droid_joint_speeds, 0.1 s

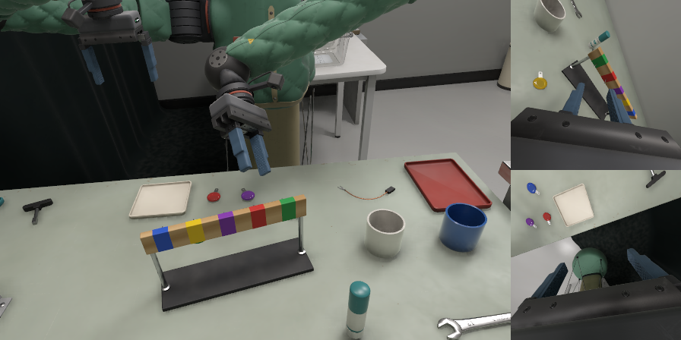R joints 113 57 -91 123 -69 98 -113, 599 -226 246, 0 0 -100, 0 -100 0, 110. L joints 116 25 -117 117 50 -87 -19, 793 52 142, 80 27 -54, 59 -53 60, 42. Torso joints 537. Camera 1278 123 475, -81 -12 -57, -8 99 -9

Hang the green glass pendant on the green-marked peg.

[0.00, 0.00, 0.00, 0.00, 0.00, 0.00, 0.00, 0.00, 0.03, -0.25, -0.18, -0.08, -0.23, -0.01, -0.40, 0.62, 0.000]
